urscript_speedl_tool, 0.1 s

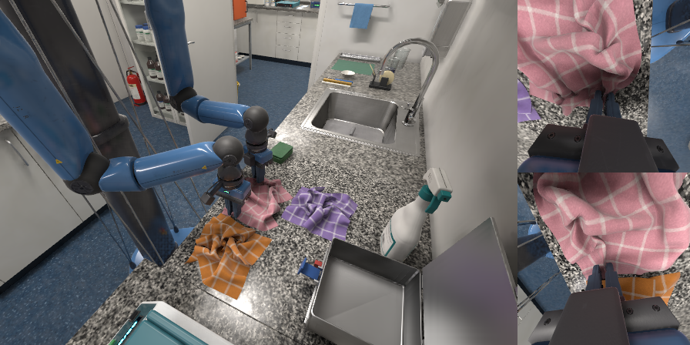R -71 565 464, 0 100 0, 90 0 -44, 11. L 2 566 616, 4 100 -4, -68 5 73, 10. Base. Camera 580, 0 66 75, 100 -1 0

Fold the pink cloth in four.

speedl(in_tool([0.000, 0.000, 0.000, 0.00, 0.00, 0.00]), a=5) # right
rq_move(227) # right
speedl(in_tool([0.000, 0.000, 0.000, 0.00, 0.00, 0.00]), a=5) # left
rq_move(228) # left
set_base([0.000, 0.000, 0.00])
